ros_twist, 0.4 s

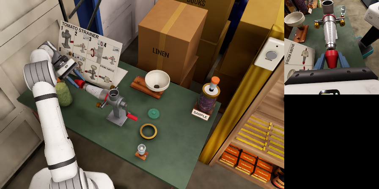R 602 123 158, -29 -65 -70, -92 40 0, 42. Camera -137 -260 1111, 59 4 -81, 9 -100 2

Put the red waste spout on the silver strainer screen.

twist: {linear: {x: -0.013, y: -0.036, z: -0.003}, angular: {x: -0.04, y: 0.00, z: 0.01}}
gripper: {position: 0.030}
